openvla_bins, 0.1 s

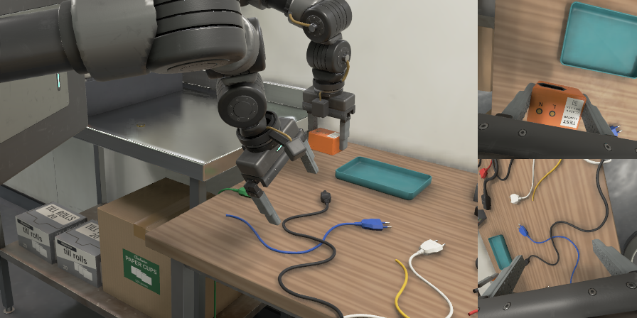R 90 55 932, 42 71 57, -58 69 -44, 110. L 209 -45 1290, 8 87 49, 77 27 -59, 70. Base. Camera 547, 3 -93 -37

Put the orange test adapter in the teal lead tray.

128 128 128 128 128 128 254 122 124 137 128 125 127 139 128 128 124
